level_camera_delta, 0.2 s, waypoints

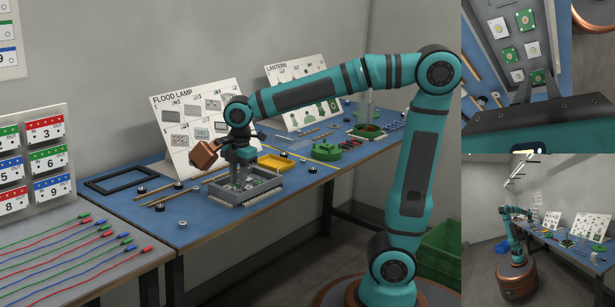R 27 667 1501, 0 100 0, 72 0 -69, 27. Base. Camera 730, 0 36 93, 100 -1 0

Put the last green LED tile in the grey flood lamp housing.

R500517499499500500473 B500500500
